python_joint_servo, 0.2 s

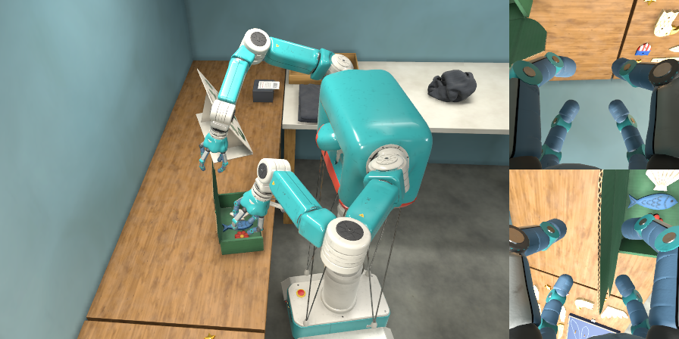R joints 110 32 -103 86 101 -63 -60, 521 -56 1142, 27 0 -96, -66 73 -18, 65, tips 0 -39 123, 39 0 123, 0 39 123, -39 0 123. L joints 80 74 -68 129 75 -80 21, 438 254 1167, 42 0 -91, -52 81 -25, 46, tips 0 29 123, 30 0 123, 0 -30 123, -30 0 123. Torso joints 587. Base. Camera 462 1056 2102, -6 -74 -67, -99 11 -4
right.servo_j([1.926, 0.562, -1.795, 1.509, 1.760, -1.102, -1.050])
right.gripper.move(0.065)
right.move_thumb(0.000, -0.039, 0.123)
right.move_index(0.039, 0.000, 0.123)
right.move_middle(0.000, 0.039, 0.123)
right.move_ring(-0.039, 0.000, 0.123)
left.servo_j([1.388, 1.292, -1.189, 2.258, 1.307, -1.397, 0.359])
left.gripper.move(0.046)
left.move_thumb(0.000, 0.029, 0.123)
left.move_index(0.030, 0.000, 0.123)
left.move_middle(0.000, -0.030, 0.123)
left.move_ring(-0.030, 0.000, 0.123)
torso.move(0.587)
base.move(0.000, 0.000, 0.000)

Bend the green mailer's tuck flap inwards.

right.servo_j([1.917, 0.559, -1.800, 1.515, 1.747, -1.092, -1.039])
right.gripper.move(0.057)
right.move_thumb(0.000, -0.035, 0.123)
right.move_index(0.034, 0.000, 0.123)
right.move_middle(0.000, 0.034, 0.123)
right.move_ring(-0.034, 0.000, 0.123)
left.move_thumb(0.000, 0.029, 0.122)
